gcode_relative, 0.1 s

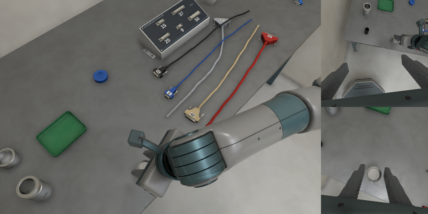R 645 -199 903, 44 3 -90, 7 -100 0, 46. L 466 39 1216, 38 -19 -90, 9 -97 24, 128. Camera 515 -87 1475, 28 -42 -86, -83 -55 0

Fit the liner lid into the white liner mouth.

T1 G91 G1 X-10.3 Y-0.4 Z15.2 A0.0 B0.0 C0.0 S66.7
